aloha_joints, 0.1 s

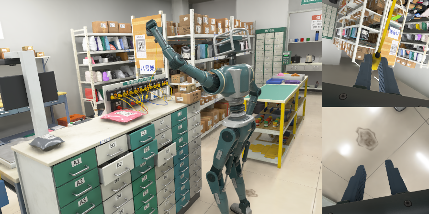R joints 2 57 -85 80 -164 25 -81, 93 -379 584, -1 -1 -100, 44 90 -1, 34. L joints 147 55 -93 51 141 -90 -30, 442 361 1602, 58 -75 -32, 79 61 0, 13. Torso joints 486. Base. Camera -903 1633 1515, 71 -67 -24, -70 -72 -6
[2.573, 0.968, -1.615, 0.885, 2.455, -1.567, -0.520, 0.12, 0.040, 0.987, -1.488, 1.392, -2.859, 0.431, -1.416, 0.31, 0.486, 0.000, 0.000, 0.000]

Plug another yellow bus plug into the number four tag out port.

[2.574, 0.969, -1.615, 0.886, 2.454, -1.568, -0.519, 0.00, 0.038, 0.987, -1.487, 1.392, -2.861, 0.431, -1.415, 0.31, 0.486, 0.004, -0.015, 0.004]
